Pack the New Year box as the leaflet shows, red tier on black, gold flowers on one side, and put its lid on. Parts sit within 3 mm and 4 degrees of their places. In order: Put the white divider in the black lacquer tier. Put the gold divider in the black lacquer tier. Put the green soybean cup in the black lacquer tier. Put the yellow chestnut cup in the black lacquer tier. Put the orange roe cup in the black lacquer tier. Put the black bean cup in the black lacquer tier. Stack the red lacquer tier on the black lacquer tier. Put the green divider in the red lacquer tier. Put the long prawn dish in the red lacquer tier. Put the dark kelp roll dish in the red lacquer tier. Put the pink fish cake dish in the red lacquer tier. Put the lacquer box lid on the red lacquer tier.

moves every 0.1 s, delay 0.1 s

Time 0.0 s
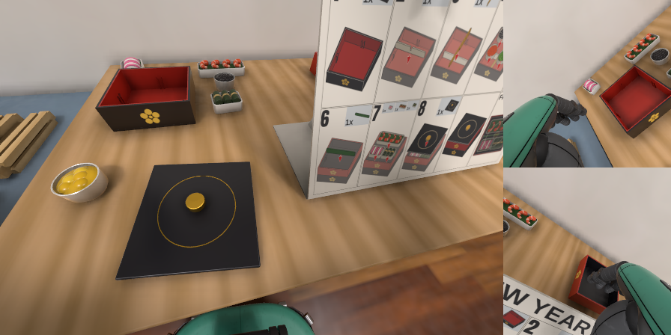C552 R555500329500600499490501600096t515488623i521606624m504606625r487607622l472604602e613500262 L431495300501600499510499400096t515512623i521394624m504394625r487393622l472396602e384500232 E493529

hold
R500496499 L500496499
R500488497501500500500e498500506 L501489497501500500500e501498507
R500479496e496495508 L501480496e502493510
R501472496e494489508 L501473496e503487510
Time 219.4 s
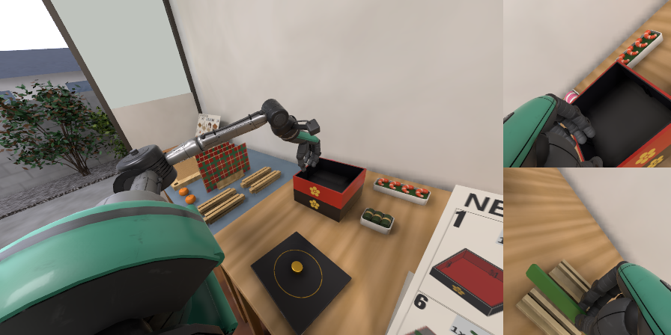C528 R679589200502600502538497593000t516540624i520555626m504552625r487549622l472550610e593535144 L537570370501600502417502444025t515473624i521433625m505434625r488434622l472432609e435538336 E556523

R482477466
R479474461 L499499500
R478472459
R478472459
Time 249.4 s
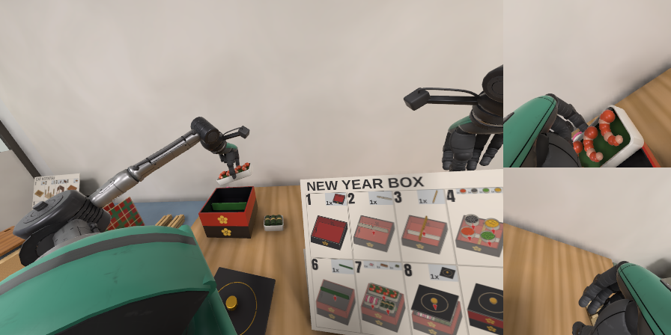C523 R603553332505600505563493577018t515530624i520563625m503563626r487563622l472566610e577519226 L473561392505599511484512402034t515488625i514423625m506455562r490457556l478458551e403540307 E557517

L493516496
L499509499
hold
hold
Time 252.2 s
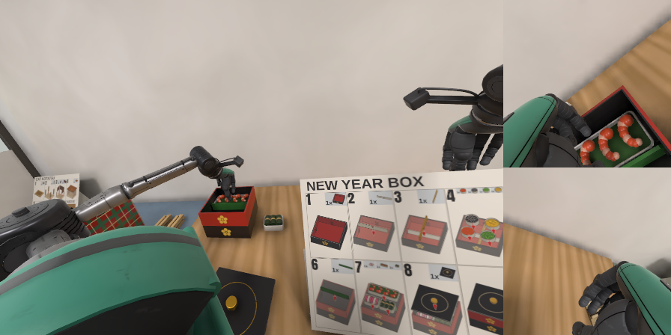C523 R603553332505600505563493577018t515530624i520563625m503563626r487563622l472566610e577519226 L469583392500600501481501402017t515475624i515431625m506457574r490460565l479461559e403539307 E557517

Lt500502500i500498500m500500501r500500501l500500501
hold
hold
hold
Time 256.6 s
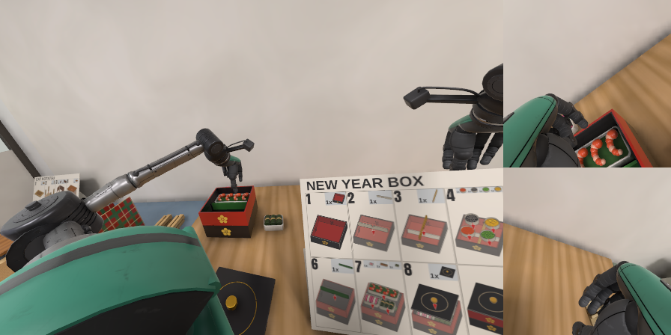C523 R603553332505600505563493577018t515530624i520563625m503563626r487563622l472566610e577519226 L480571386500600501483501402044t514493624i515412626m507456574r490460566l478461560e406538312 E557517

L545513472499498499500
L541523474499498498500
L533534478
L522541485500499498500
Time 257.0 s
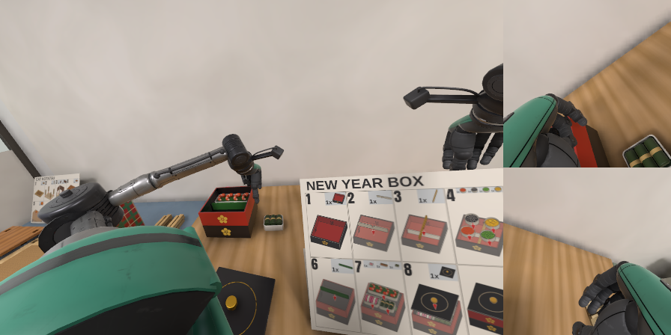C523 R603553332505600505563493577018t515530624i520563625m503563626r487563622l472566610e577519226 L499580374502600500485500401049t515496624i515410626m507456574r490460566l478461560e413539320 E557517

L511540492
L504531496
L501519499
hold
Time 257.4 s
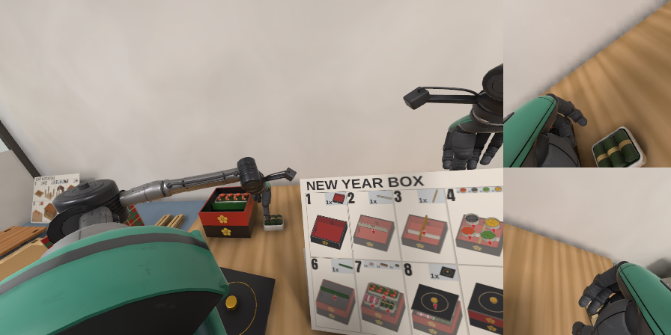C523 R603553332505600505563493577018t515530624i520563625m503563626r487563622l472566610e577519226 L502593371503600500486500401049t515496624i515410626m507456574r490460566l478461560e415538322 E557517

hold
hold
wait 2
L499506499
L498512499500499499500
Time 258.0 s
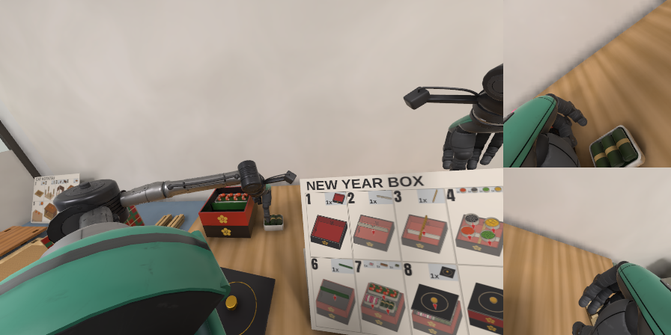C523 R603553332505600505563493577018t515530624i520563625m503563626r487563622l472566610e577519226 L502594372503600500486500401049t515496624i515410626m507456574r490460566l478461560e415538322 E557517

L498519499
L499521499t500497501i500501500
L500519499t500496500
L500514499t501490500i501507500m500500498r500500498l501499498
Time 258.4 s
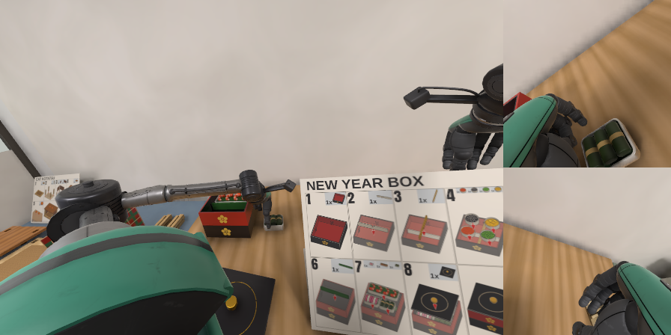C523 R603553332505600505563493577018t515530624i520563625m503563626r487563622l472566610e577519226 L501602371504600500487500401046t515494625i515411626m507456574r490460566l478461560e415538322 E557517

L500507500t500501500i500499500m499500500r499500500l501500500
Lt500494500i500507500m500500499r500500499l500500499
Lt500504500i500499500m500500501r500500501l500500501
Lt500499500
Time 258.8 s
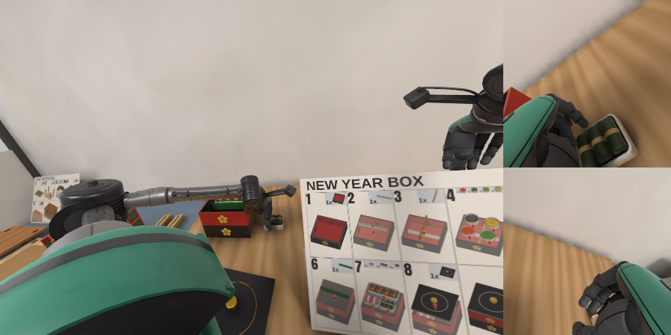C523 R603553332505600505563493577018t515530624i520563625m503563626r487563622l472566610e577519226 L501604371504600500487500401039t515490625i515416626m506456573r490460565l479461559e416538323 E557517

Lt500495500i500503500
Lt500489500i500510500
Lt500490500i500510500
Lt500501500i500500499
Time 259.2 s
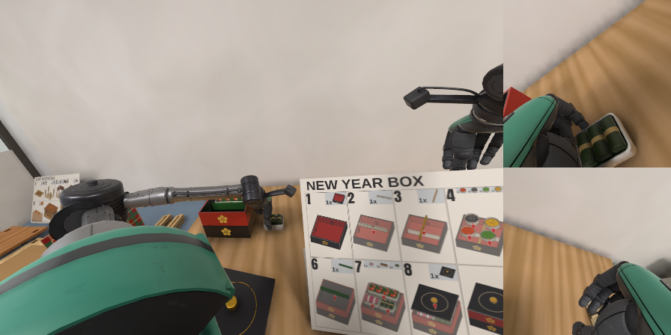C523 R603553332505600505563493577018t515530624i520563625m503563626r487563622l472566610e577519226 L501604371504600500487500401034t515486625i515418626m506456574r490460566l479461560e416538323 E557517

Lt501495499i501506499m500500499r500500499l500500499
Lt501487498i501514498m500500497r500500497l500500497
Lt501482497i501518498l501500497
Lm500500497r500500497
Lt501480497i502520497m500500497r500500497l501499497
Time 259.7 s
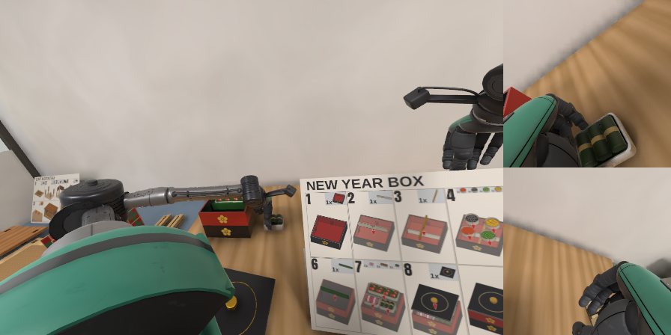C523 R603553332505600505563493577018t515530624i520563625m503563626r487563622l472566610e577519226 L501604371504600500487500401032t515485624i515420625m506456571r490460563l479461557e416538323 E557517

Lm500500497
Lm500500497r500500497l500500498
Lm500500497r500500497l500500498
hold
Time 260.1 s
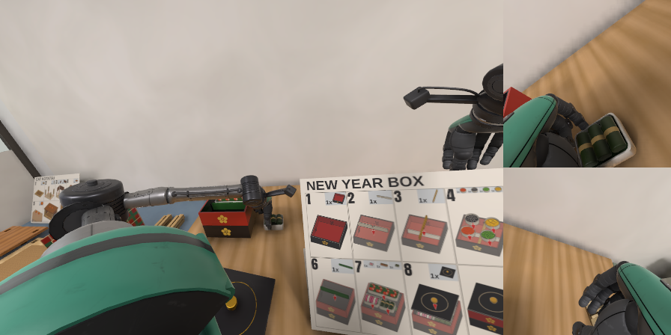C523 R603553332505600505563493577018t515530624i520563625m503563626r487563622l472566610e577519226 L501604371504600500487500401032t515485624i515420625m506456567r490460560l479460554e416538323 E557517

L500494499m500500497r500499498l500499498
L500486500e498502498
L500473500e496503496
L500460500m500499498r499499499l500499499e496503496
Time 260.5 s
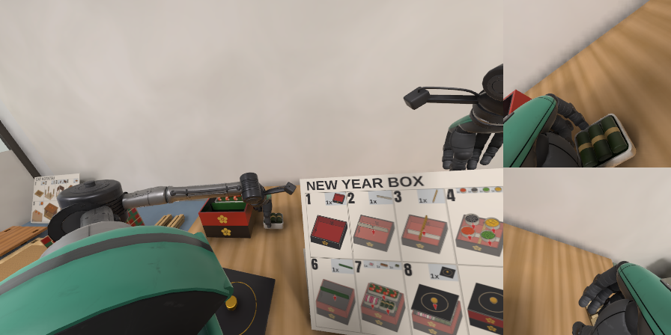C523 R603553332505600505563493577018t515530624i520563625m503563626r487563622l472566610e577519226 L502599371504600500487500401032t515485624i515420625m506456564r490459558l479459552e415538322 E557517

L498451500
L496445501
L490450501499500503500r500499499
L485457502499500506500
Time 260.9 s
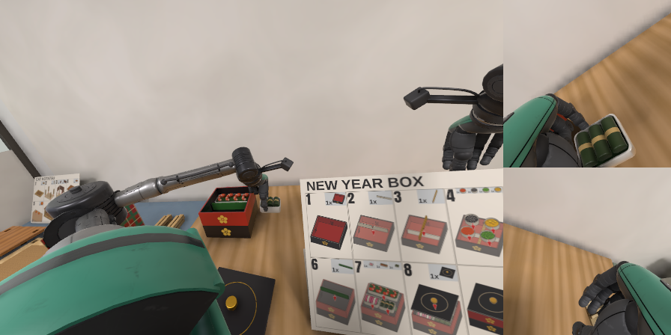C523 R603553332505600505563493577018t515530624i520563625m503563626r487563622l472566610e577519226 L500579371503600500487500401033t515485624i515420625m506455563r490458557l478458551e413539320 E557517

L479467503499500511500
L474475503498500515500
L470480504498501518500
L466484504498501519500
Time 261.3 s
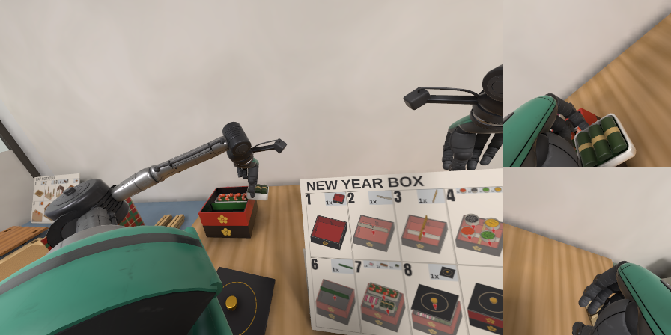C523 R603553332505600505563493577018t515530624i520563625m503563626r487563622l472566610e577519226 L489568373485599498487496401033t515485624i515420625m506455563r490458556l478458551e414538321 E557517

L465487504498501519500
L468489504498500519500e502499502
L475495503499500516500e502501502
L484505502500500511500
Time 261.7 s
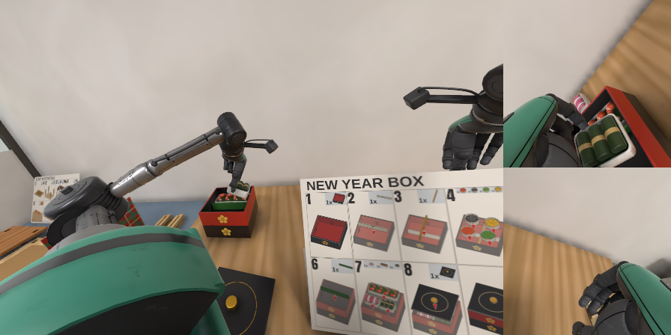C523 R603552332505600505563493577018t515530624i520563625m503563626r487563622l472566610e577519226 L476563374462592496487490401033t515485624i515420625m506455563r490458556l478458551e414537321 E557517

L492509501500500506500
L496506500
hold
hold
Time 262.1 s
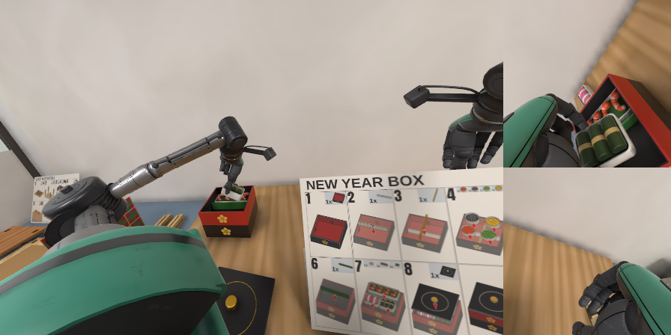C523 R603552332505600505563493577018t515530624i520563625m503563626r487563622l472566610e577519226 L473566374457590496488490401033t515485624i515420625m506455563r490458556l478458551e414536320 E557517

hold
L501507499500500499500
L501516498
L500525498501501499500
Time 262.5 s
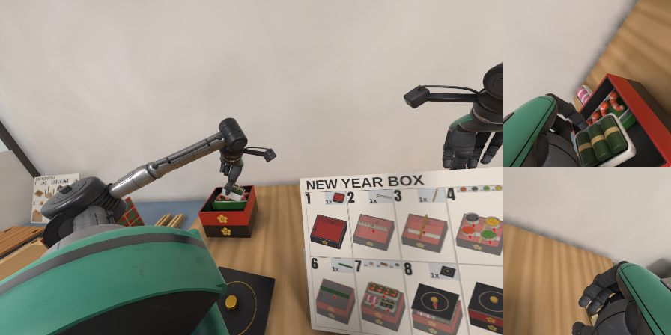C523 R603552332505600505563493577018t515530624i520563625m503563626r487563622l472566610e577519226 L473569374457590496488490401033t515485624i515420625m506455563r490458556l478458551e413536320 E557517

L500529499501501499500
L500529499
L501524499
L501517499
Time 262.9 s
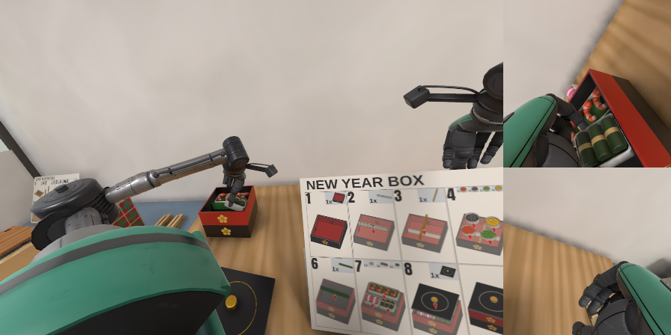C523 R603552332505600505563493577018t515530624i520563625m503563626r487563622l472566610e577519226 L473579374458591497487490401033t515485624i515420625m506455563r490458556l478458551e412536318 E557517

L500512500t500485498i501515498
L501507500t501495500i501505500
L502503501t501500500i501499500
Lt501501500i501498500
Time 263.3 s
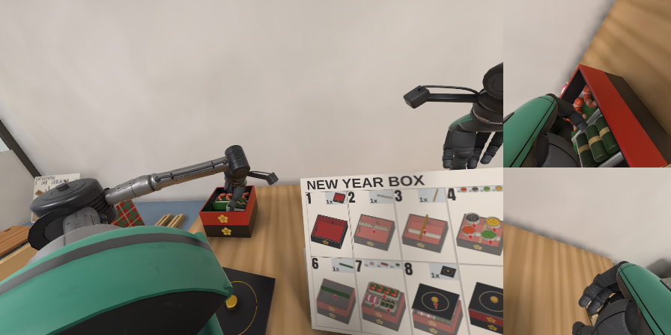C523 R603552332505600505563493577018t515530624i520563625m503563626r487563622l472566610e577519226 L473583374458591497487491401034t514486625i514420625m506455563r490458556l478458551e412535318 E557517

Lt501501500i500498500
L500499501t501502500i500498500
L500498500500500499500t501497500i500503500m500502512r500502510l501503508
L499495500500500496500t500491500i500509500
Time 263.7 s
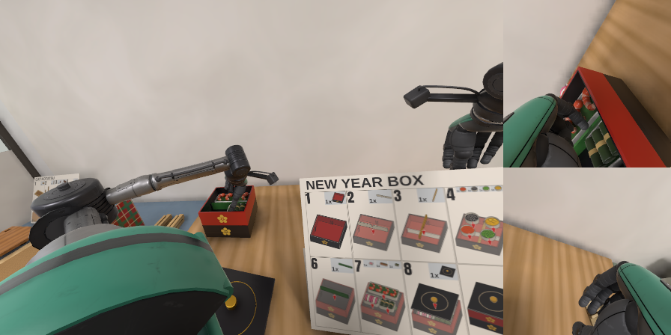C523 R603552332505600505563493577018t515530624i520563625m503563626r487563622l472566610e577519226 L474583374458591497487491401037t515488625i515417625m506455563r490458557l478459551e412535318 E557517

L499492499500501492500t500493500
L498494499501502487500t500495499m500499502r500500502e485505481
L499498498502502483500t500499500
L498501498502502480500t500497500i500504500
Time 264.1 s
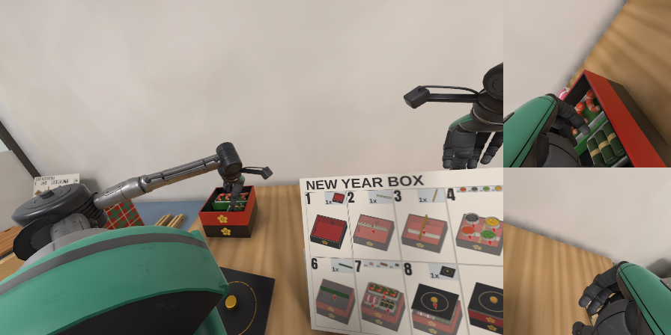C523 R603552332505600505563493577018t515530624i520563625m503563626r487563622l472566610e577519226 L474582374473596499484494401024t515480624i515426625m506457574r490460566l479461559e406537312 E557517

L498502497501502480500t500497500
L498502498501502483500t501494499i501507499r500500499
L499502498501502486500t500499500i500501500r500500501
Lt500496499i500505499r500499500
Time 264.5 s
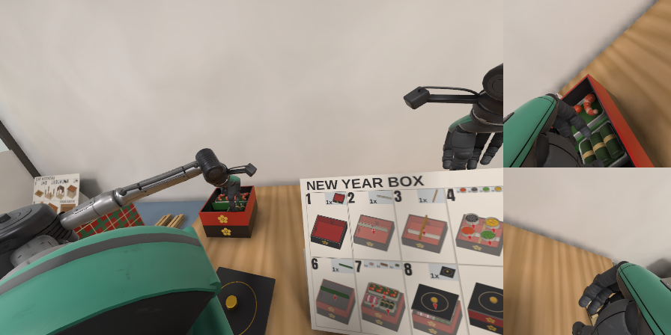C523 R603552332505600505563493577018t515530624i520563625m503563626r487563622l472566610e577519226 L475583373497600501481500402017t515476624i516431625m506456574r490460566l479461559e400539301 E557517

Lt500501500i500498500r500500501
L500500500500500499500
hold
hold
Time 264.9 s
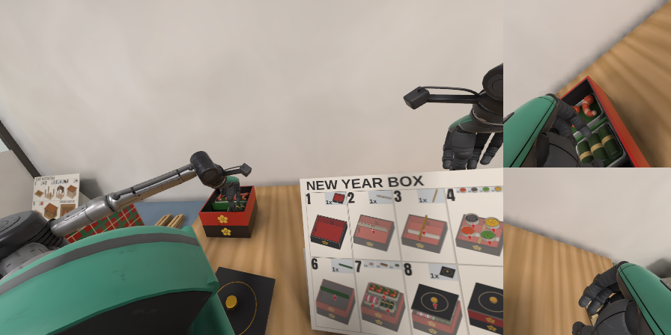C523 R603553332505600505563493577018t515530624i520563625m503563626r487563622l472566610e577519226 L475583373500600501480501402018t515476624i516430625m506456574r490460566l479461559e400540299 E557517

L500499500
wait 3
L499500502500498501500
L499500503500496501500
L500501503
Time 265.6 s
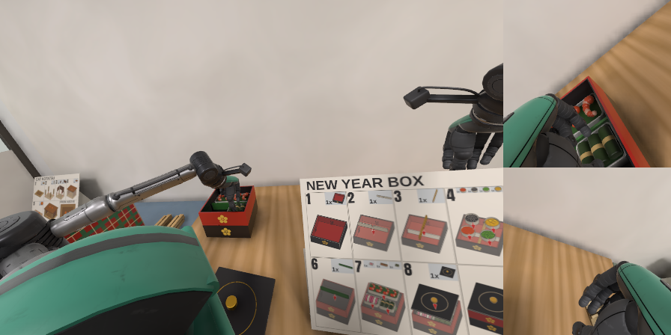C523 R603552332505600505563493577018t515530624i520563625m503563626r487563622l472566610e577519226 L474583374499600501482501402019t515476624i516429625m506456574r490460566l479461559e400539301 E557517

L500503501
L500505500
L500504499
L500503499
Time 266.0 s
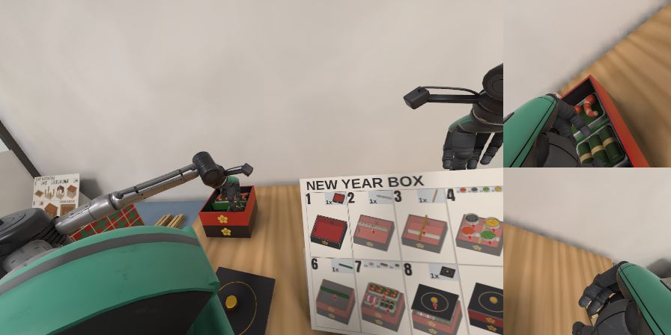C523 R603552332505600505563493577018t515530624i520563625m503563626r487563622l472566610e577519226 L474584375499600501484500401019t515476624i516429625m506456574r490460566l479461559e400539301 E557517

hold
Lt500501501
Lt500502501i500501501
Lt500498500i500502500r500500499
Lt500493499i500506499m500500498r500500498l500499499
L499501498m500500497r500500497l500499498
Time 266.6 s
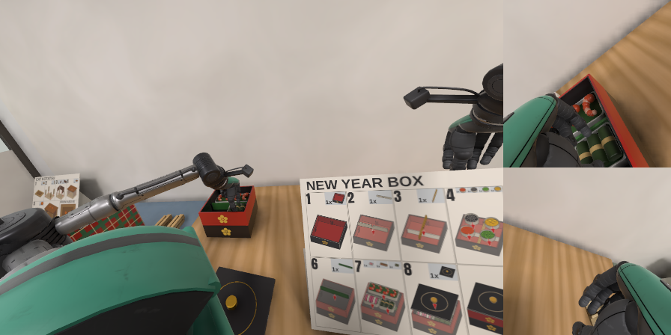C523 R603552332505600505563493577018t515530624i520563625m503563626r487563622l472566610e577519227 L474585374499600501484500401019t515477624i516430626m506456574r490460566l479461559e400539301 E557517

L499501496501501500500t500492499i500506499m500500497r500500497
L499501495500502500500t501493499m500500497l500500498
L498501495500503500500t501495499i501507499r500499498
L498501494500503500500l500500498
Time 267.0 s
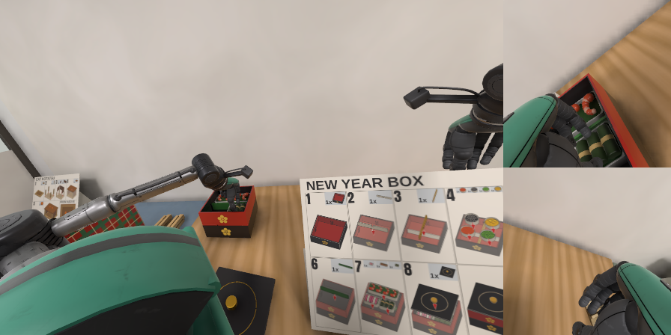C523 R603553332505600505563493577018t515530624i520563625m503563626r487563622l472566610e577519226 L474585373499600501482501402015t515473624i515430625m507456570r490460563l479461557e399539299 E557517

L499502494500502500500m500500499r500499498e497504494
Lt500497499m500500498l500499499
L499501498i501506499m500500499
L500499500t500499500i500502500l501500500
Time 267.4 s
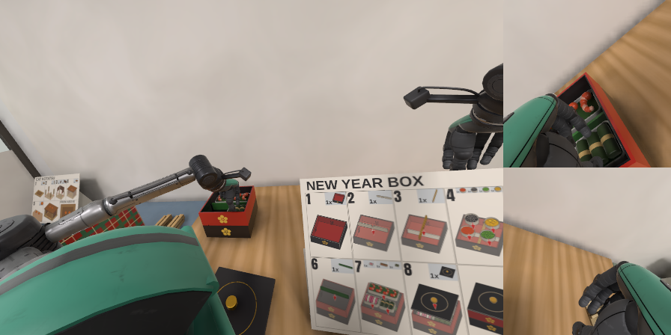C523 R603552332505600505563493577018t515530624i520563625m503563626r487563622l472566610e577519226 L474585372499600502480502402015t515473624i515430626m507456568r490459561l478460555e399540298 E557517

L500497502499498500500t500501500i500499500m500500501r500500501l500501501
L500495502
L500493501m500500501
Lt500501500i500501500m500500502r500500501
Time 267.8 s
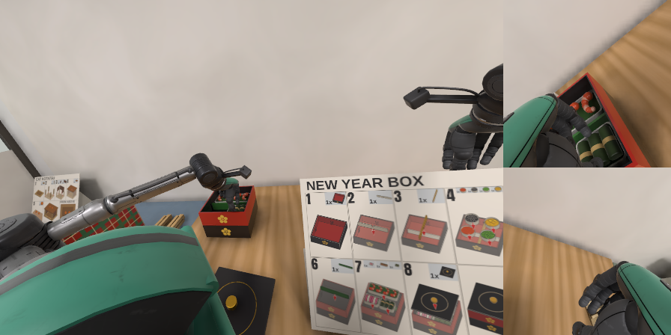C523 R603553332505600505563493577018t515530624i520563625m503563626r487563622l472566610e577519226 L474583372499600501482501402017t515474624i515429626m507456569r490459562l478461556e399540299 E557517

Lt500502501i500501500m500500503r500500502l501500502
L500499500m500500504
Lm500500502r500500502
Lm500500502r500500502l500500502
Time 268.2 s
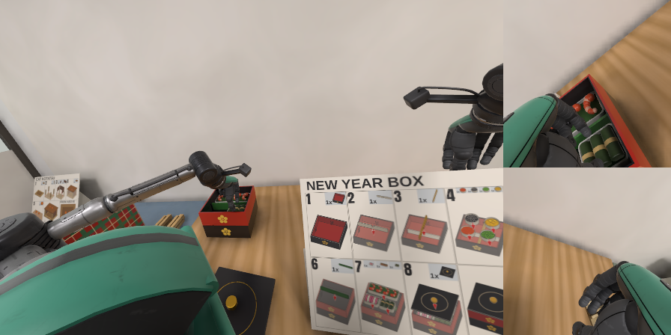C523 R603553332505600505563493577018t515530624i520563625m503563626r487563622l472566610e577519226 L474582372499600501481501402018t515476625i515429626m507457572r490459563l479461558e399540299 E557517

L500495500
L500486500m500500502r500501501
L499476503t500505500i500496500r500501501
L497471508500501500500t500511500i500490500
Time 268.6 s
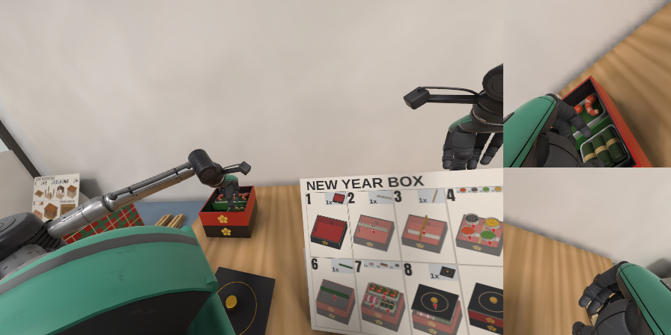C523 R603553332505600505563493577018t515530624i520563625m503563626r487563622l472566610e577519226 L474579372499600501481501402018t515476625i515429626m507457574r490459565l479461559e400540299 E557517

L495475516501506501500t500516500i500485500
L492486521502512503500t500516500i500485500e503503506
L491496527503516504500e503504506
L489501531503518504500e504504508
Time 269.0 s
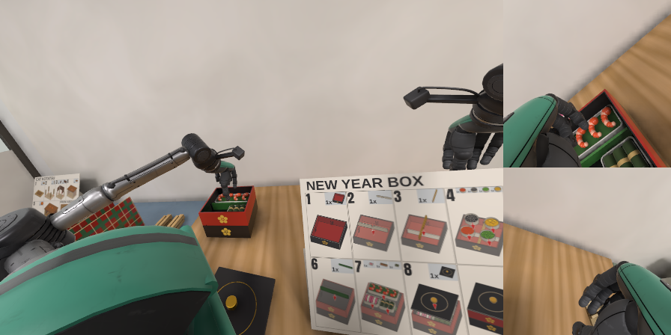C523 R603552332505600505563493577018t515530624i520563625m503563626r487563622l472566610e577519226 L472571379497600503471502404044t515494625i515413626m507457574r490460566l479461559e401540302 E557517

L488502535503519504500e504503509
L487502536503519504500e506502512
L487502536504518504500e509502516
L488501536504518504500e510503517
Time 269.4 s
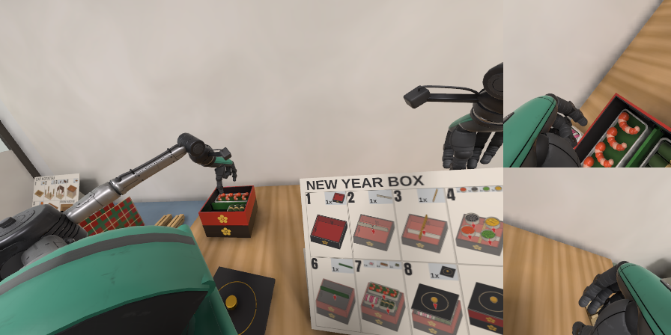C523 R603552332505600505563493577018t515530624i520563625m503563626r487563622l472566610e577519226 L468571391494600507450503414049t515497625i515410626m507457575r490460566l479461559e403541306 E557517

L488502536504518504500
L487502536504519504500
L487501536504519504500
L487502535503518504500
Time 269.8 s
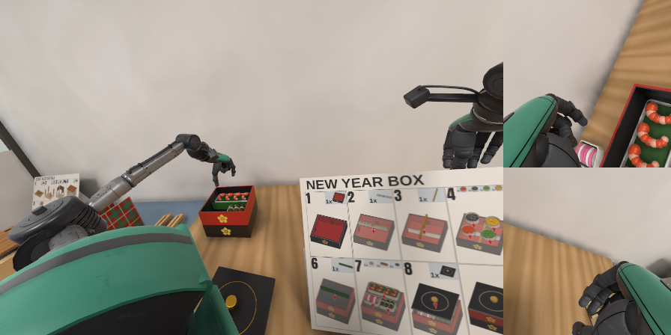C523 R603552332505600505563493577018t515530624i520563625m503563626r487563622l472566610e577519226 L462572408491599515427504432049t515497625i515410626m507457575r490460566l479461559e409541315 E557517

L489503532503518504500
L490504527504518505500
L492505523504519505500
L493506519504519504500
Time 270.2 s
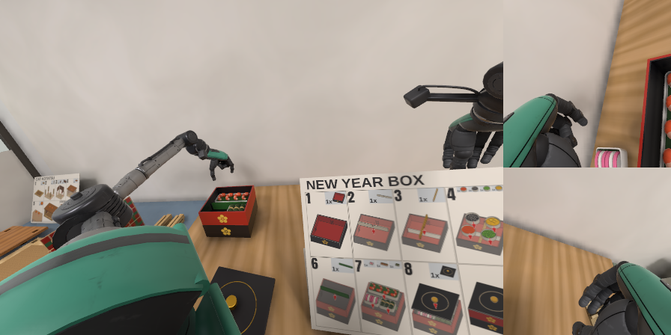C523 R603552332505600505563493577018t515530624i520563625m503563626r487563622l472566610e577519226 L458573419491598520414502449049t515497625i515410626m507457575r490460566l479461559e415541322 E557517

L493512518504519503500
L491522520504517503500
L492530519504517502500
L494536515504517502500
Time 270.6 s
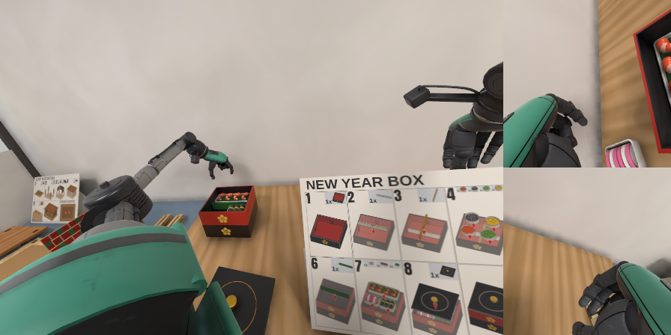C523 R603552332505600505563493577018t515530624i520563625m503563626r487563622l472566610e577519226 L455580429493596528403500475049t515497625i515410626m507457575r490460566l479461559e427541332 E557517

L496533508504516501500
L497527503503513501500
L498516500503508501500
L499507500
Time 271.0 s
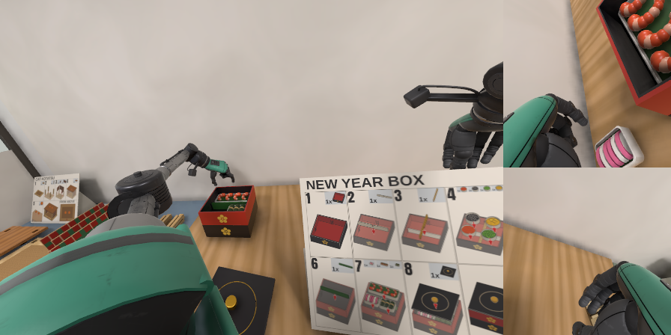C523 R603552332505600505563493577018t515530624i520563625m503563626r487563622l472566610e577519226 L454591432498594533400500494049t515497625i515410626m507457575r490460566l479461559e433541335 E557517

hold
hold
hold
L501506498499501500500
L502512496499502499500
